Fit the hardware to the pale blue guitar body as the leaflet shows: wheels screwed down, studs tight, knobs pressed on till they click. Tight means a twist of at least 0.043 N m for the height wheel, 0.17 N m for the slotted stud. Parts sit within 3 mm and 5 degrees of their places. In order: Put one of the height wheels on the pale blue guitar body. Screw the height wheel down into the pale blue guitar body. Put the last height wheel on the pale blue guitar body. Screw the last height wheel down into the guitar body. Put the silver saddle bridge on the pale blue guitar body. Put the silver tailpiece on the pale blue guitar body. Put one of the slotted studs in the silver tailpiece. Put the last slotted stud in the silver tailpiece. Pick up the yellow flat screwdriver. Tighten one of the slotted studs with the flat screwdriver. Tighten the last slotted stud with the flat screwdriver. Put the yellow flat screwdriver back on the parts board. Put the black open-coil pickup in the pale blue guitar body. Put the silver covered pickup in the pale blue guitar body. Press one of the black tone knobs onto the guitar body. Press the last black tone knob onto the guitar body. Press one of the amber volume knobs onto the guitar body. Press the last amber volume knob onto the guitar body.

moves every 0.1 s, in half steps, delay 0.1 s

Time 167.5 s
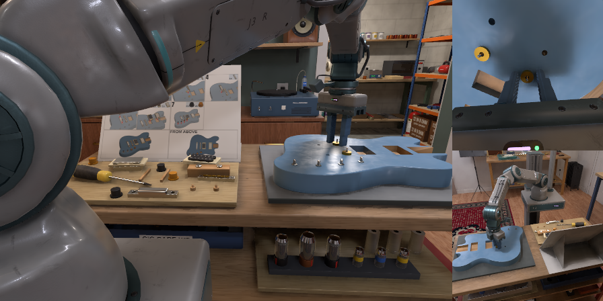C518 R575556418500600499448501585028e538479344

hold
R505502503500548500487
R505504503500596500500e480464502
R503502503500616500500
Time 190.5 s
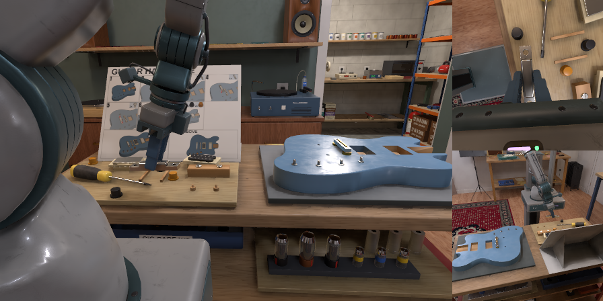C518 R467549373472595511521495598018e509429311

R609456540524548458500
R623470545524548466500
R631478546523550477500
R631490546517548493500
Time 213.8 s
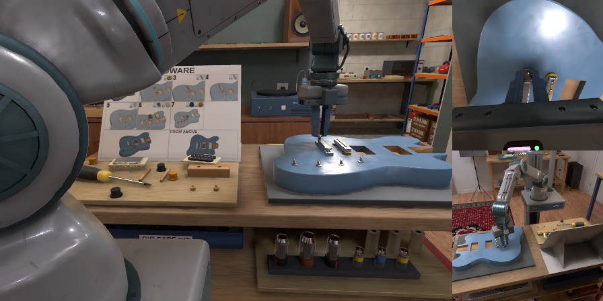C518 R564552421500600500599500515014e529468347

R503512503500502500500
R505506503500514500500
R505504503500530500500
R505504503500538500500
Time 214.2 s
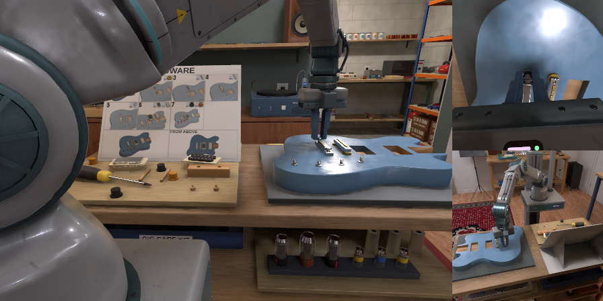C518 R563553421500600500600500508014e529469347

R505504503500538500500
R505504503500538500500
R505504503500536500500
R505504503500522500500
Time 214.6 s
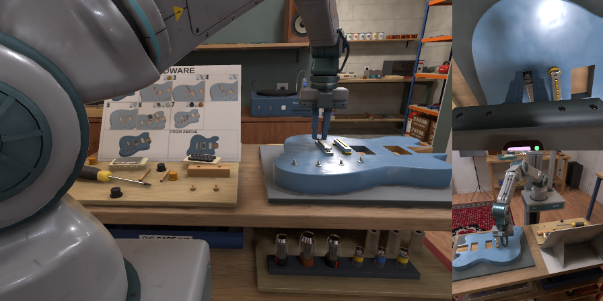C518 R564553421500600500598500480014e527468348

hold
hold
R503504503501500502515
R503504503501500502509
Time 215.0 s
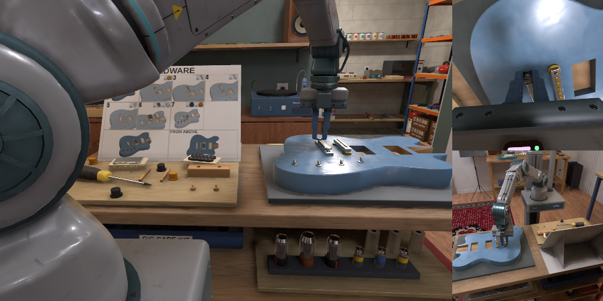C518 R564553421500600500597500474014e527468349

R505504503500500500500
hold
R503502503
hold
hold
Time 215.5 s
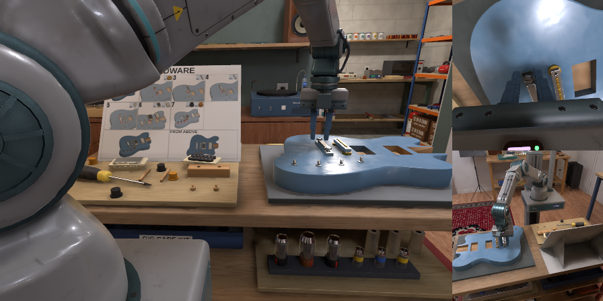C518 R564553421500600500596500474023e527469349

R498482501
R490464501500498500523
R466462497499492496500
R440472494502482491500
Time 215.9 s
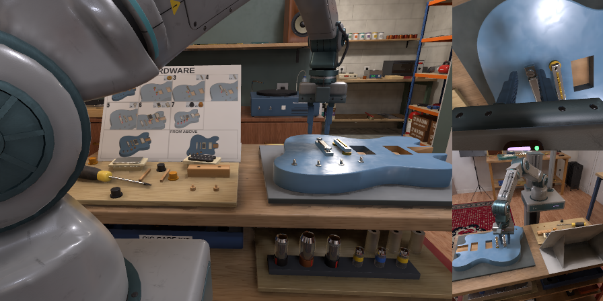C518 R562548421501600500597499475044e526466348

R414482491507474488500e430398466
R399488489513470486500e424396457
R387496490521468486500e420400452
R378500493528464490500e417408448
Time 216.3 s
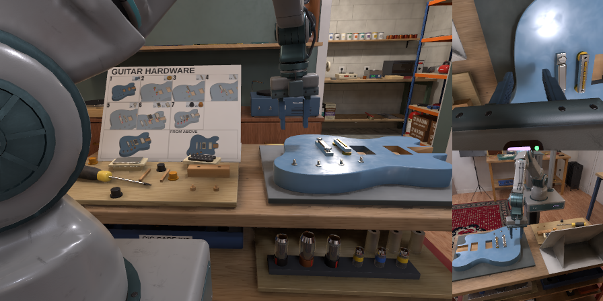C518 R543544419510599508599491493046e516450342

R373500490531462493500e419420448
R372500488532462495500e423432453
R372502488526464497500
R372502486517464495500
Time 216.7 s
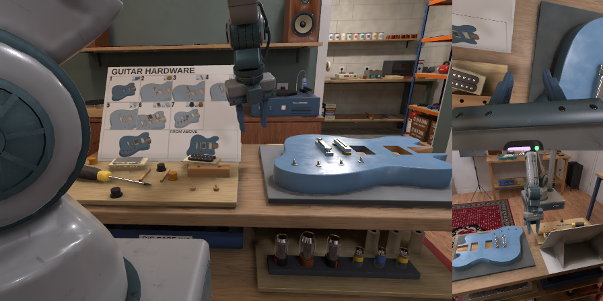C518 R519544417511595530598485514046e505435331

R373502484508464492500
R372502482501466489500
R375502483499468488500
R377500483496468487500
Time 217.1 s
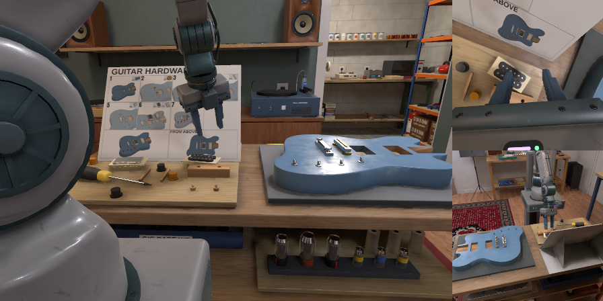C518 R488544413507591540589476540046e491428328

R376500481494466485500
R376500479489468482500
R380502478476470473500
R386502478465474464500
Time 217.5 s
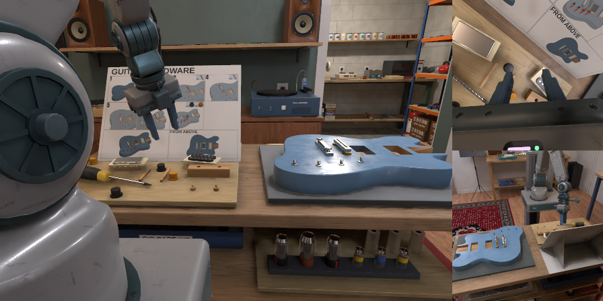C518 R461544408509593537573469561046e475425328

R398502477455478459500e433538571
R408502476450480456500
R416502476448484454500
R418502475448486454500
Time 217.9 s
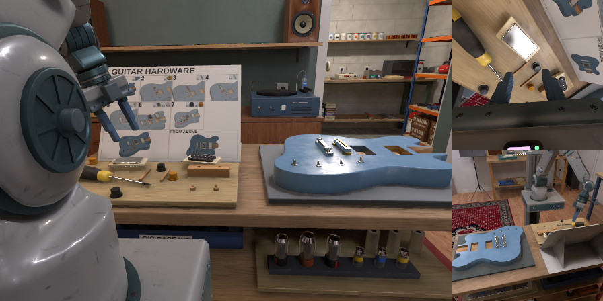C518 R440544403535593510552472581046e463431338

R420506475448486456500
R423510478451486460500
R433520481460488468500
R446530486468490476500
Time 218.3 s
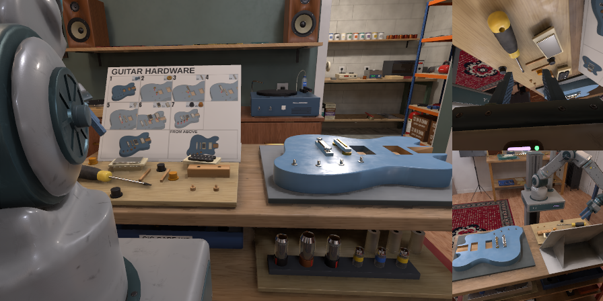C518 R422545399562577484537489592046e446447355

R468536490477492486500
R486538496483492492500
R498526499
hold
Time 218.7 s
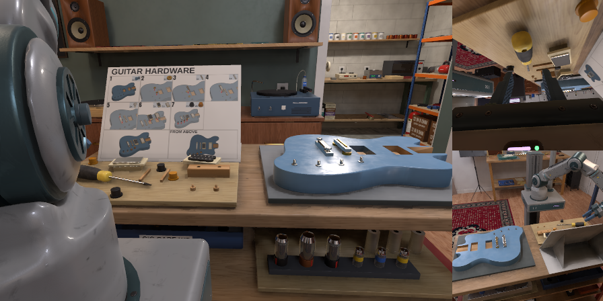C518 R416552397571567477531500595046e435461362

R504502499500500500500
hold
R504504499
R503512497
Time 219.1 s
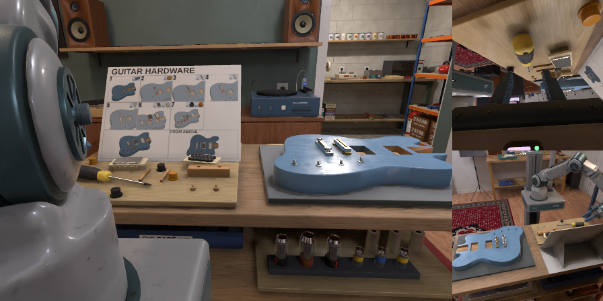C518 R416552397571567477530500595046e435462362

R505520495
R505524495
R503526497
R504528499
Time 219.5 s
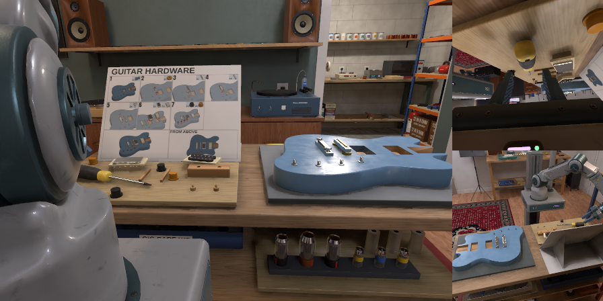C518 R416556396571567477531500595046e434463363

R504530499
R504528499
R502528499
R502524499
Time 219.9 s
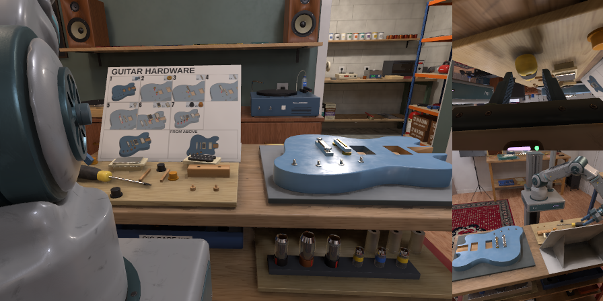C518 R416561396571566477530500595046e433466365

R504522499
R504516499
R502514501
hold
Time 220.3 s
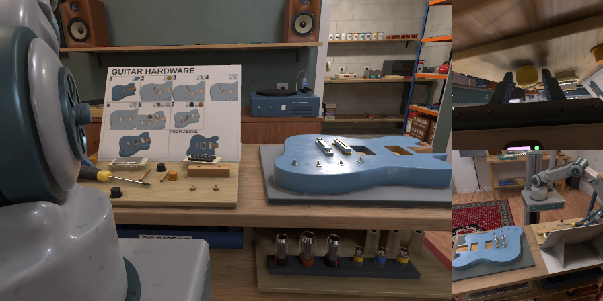C518 R416565396571566477531500595046e432469366

hold
R504500499501500502480
hold
hold
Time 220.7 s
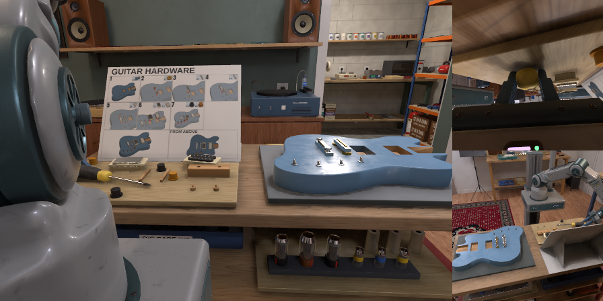C518 R416566396571567477531500595033e432469366

R502502499
hold
R502502499500500500504
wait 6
R503502495
hold
R501500498500500500500
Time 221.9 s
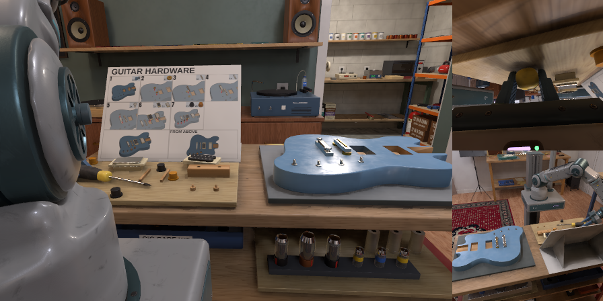C518 R416566396571567477530500595033e432469366

hold
hold
R506488498502500508508
R508474498507500517500
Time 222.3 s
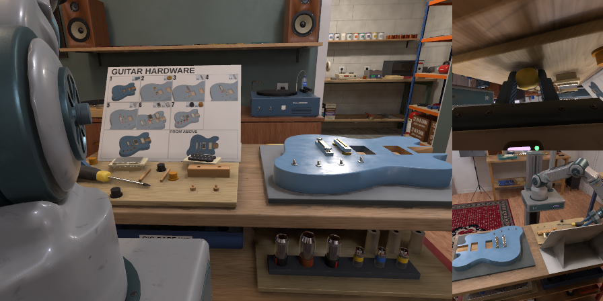C518 R416566395571567477530500595033e432469366

R512456497509500526500e533452483
R513446496512500534500
R519434495514500544500
R526424491516500551500
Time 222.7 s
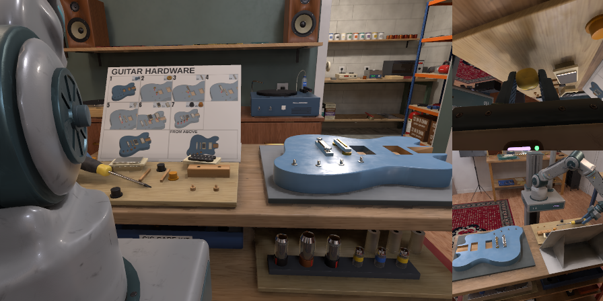C518 R417558395558580482530499595033e443456361

R536420488518500555500
R546422485516500558500
R553426483516500558500
R561432481516500558500
